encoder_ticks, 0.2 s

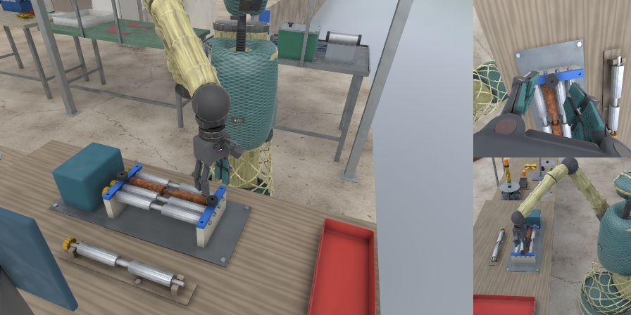R joints 148 7 25 92 -21 -62 164, 765 -67 175, 0 0 -100, 71 -71 0, 58. Torso joints 453. Base. Camera 1387 -12 703, -81 1 -58, -1 100 4
3734,2123,2333,3093,1811,1337,3909,58,453,0,0,2048

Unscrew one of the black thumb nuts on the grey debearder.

3738,2089,2292,3105,1861,1371,3922,44,453,0,0,2048
